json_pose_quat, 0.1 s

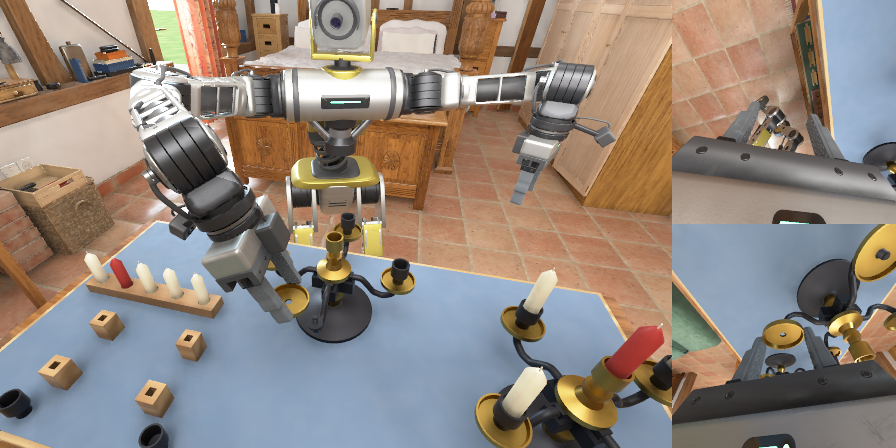R 602 -146 169, 9 39 -91, -98 20 -1, 53. L 371 340 166, 0 0 -100, 66 -75 0, 67. Base. Camera 889 -120 488, -80 10 -59, 12 99 1
{"right": {"position": [0.602, -0.146, 0.169], "rotation": [0.162, -0.618, 0.759, 0.128], "gripper": 0.053}, "left": {"position": [0.371, 0.340, 0.166], "rotation": [0.001, -0.937, -0.350, 0.001], "gripper": 0.067}, "base": [0.000, 0.000, 0.000]}

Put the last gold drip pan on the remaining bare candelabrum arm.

{"right": {"position": [0.604, -0.135, 0.165], "gripper": 0.043}, "left": {"position": [0.370, 0.340, 0.166]}}
